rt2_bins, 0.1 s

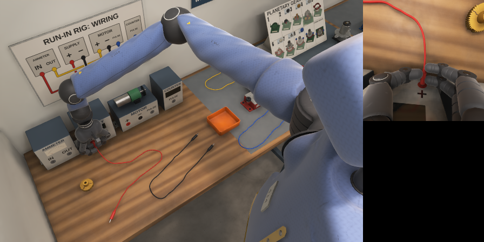R 847 -315 34, 4 -2 -100, 57 82 1, 3, tips 0 -13 157, 15 12 159, -15 13 160. Base. Camera 241 258 1142, 21 -58 -79, -95 -30 -3

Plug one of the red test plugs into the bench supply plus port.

0 129 127 128 128 129 127 255 128 128 128 128 128 128 128 128 128 128 128 128
